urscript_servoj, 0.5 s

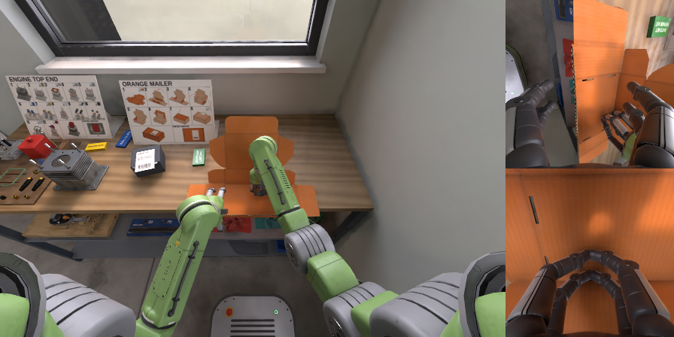R joints -20 8 44 54 48 -132 -22, 537 -37 866, 2 -1 -100, 0 100 -1, 0, tips 18 -4 144, 18 5 144, -18 5 145, -18 -4 145. L joints -19 -59 72 99 22 -101 -132, 418 122 936, 50 -1 -86, 86 -1 50, 109, tips 19 63 147, 18 -62 147, -18 -63 146, -18 62 147. Torso joints 725. Base. Head 0 52. Camera 105 0 1565, 62 0 -79, 0 -100 0
servoj([-0.3472, 0.1332, 0.7662, 0.9497, 0.8312, -2.3119, -0.3781]) # right
rq_move(255) # right
set_thumb([0.018, -0.004, 0.144]) # right
set_index([0.018, 0.005, 0.144]) # right
set_middle([-0.018, 0.005, 0.145]) # right
set_ring([-0.018, -0.004, 0.145]) # right
servoj([-0.3355, -1.0343, 1.2629, 1.7355, 0.3843, -1.7590, -2.2997]) # left
rq_move(35) # left
set_thumb([0.019, 0.063, 0.147]) # left
set_index([0.018, -0.062, 0.147]) # left
set_middle([-0.018, -0.063, 0.146]) # left
set_ring([-0.018, 0.062, 0.147]) # left
set_torso([0.725])
set_base([0.000, 0.000, 0.0000])
set_head([-0.0021, 0.9059])

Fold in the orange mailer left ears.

servoj([-0.3462, 0.1240, 0.7454, 0.9606, 0.8136, -2.2813, -0.3962]) # right
set_thumb([0.018, 0.027, 0.123]) # right
set_index([0.018, -0.038, 0.109]) # right
set_middle([-0.018, -0.039, 0.109]) # right
set_ring([-0.018, 0.040, 0.108]) # right
servoj([-0.0747, -0.9123, 1.2563, 1.6303, 0.5017, -1.7422, -2.5527]) # left
rq_move(34) # left
set_thumb([0.018, 0.062, 0.147]) # left
set_middle([-0.018, -0.064, 0.146]) # left
set_ring([-0.018, 0.063, 0.147]) # left
set_base([0.000, 0.000, -0.0002])
